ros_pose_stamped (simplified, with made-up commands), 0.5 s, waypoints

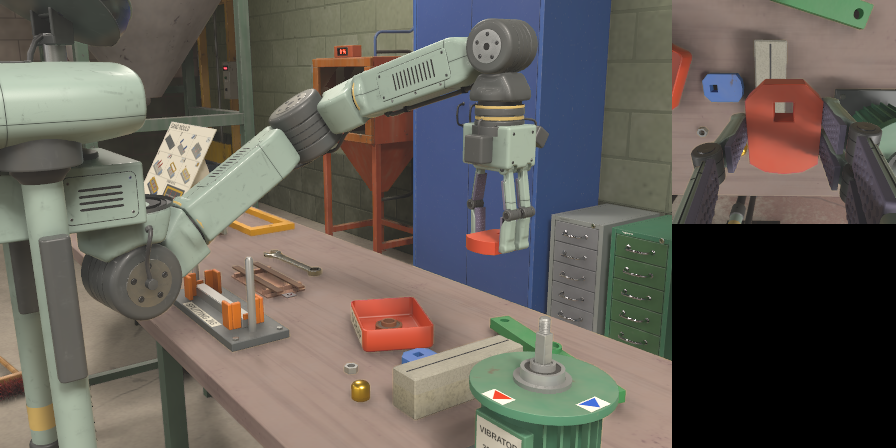R 635 -311 237, 0 0 -100, 0 -100 0, 54. Base. Camera -36 -959 469, 52 82 -23, 84 -54 -2
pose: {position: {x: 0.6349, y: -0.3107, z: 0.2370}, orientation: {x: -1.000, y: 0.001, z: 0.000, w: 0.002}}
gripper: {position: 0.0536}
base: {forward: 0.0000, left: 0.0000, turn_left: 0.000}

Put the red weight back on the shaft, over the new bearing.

pose: {position: {x: 0.5254, y: -0.4683, z: 0.2371}, orientation: {x: -1.000, y: -0.003, z: 0.000, w: 0.002}}
gripper: {position: 0.0439}
base: {forward: 0.0001, left: -0.0001, turn_left: 0.000}
